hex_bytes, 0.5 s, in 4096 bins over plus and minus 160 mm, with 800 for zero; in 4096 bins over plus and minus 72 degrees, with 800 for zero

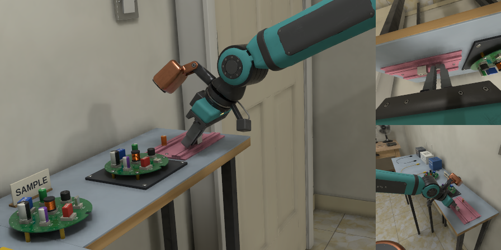R -19 314 1070, -54 77 33, -52 0 -85, 11. Camera 342, -2 25 97, 100 7 0

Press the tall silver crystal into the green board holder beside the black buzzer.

6DB8186AB800800800FFF
